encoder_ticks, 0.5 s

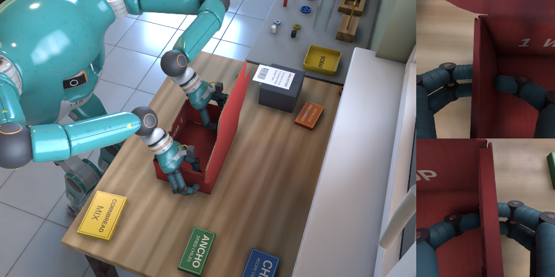R joints 133 63 -101 108 61 -60 163, 646 -119 17, 62 4 -78, 20 -97 11, 4, tips 0 -13 128, 12 9 131, -12 8 131. L joints 117 55 -74 114 -125 95 5, 594 106 31, 61 15 -78, 20 -98 -4, 16, tips 0 17 127, 12 -16 129, -12 -15 129. Torso joints 300. Base. Camera 1011 -631 1000, -34 53 -78, 84 54 0
3558,2763,902,3276,2745,1360,3901,4,0,-13,128,12,9,131,-12,8,131,3377,2676,1203,3347,623,3125,2101,16,0,17,127,12,-16,129,-12,-15,129,300,0,0,2048

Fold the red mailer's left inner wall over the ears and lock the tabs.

3540,2759,892,3285,2691,1367,3935,0,0,3,117,12,-8,120,-12,-9,120,3381,2674,1195,3345,623,3134,2089,0,0,0,119,12,4,121,-12,4,121,300,0,0,2048
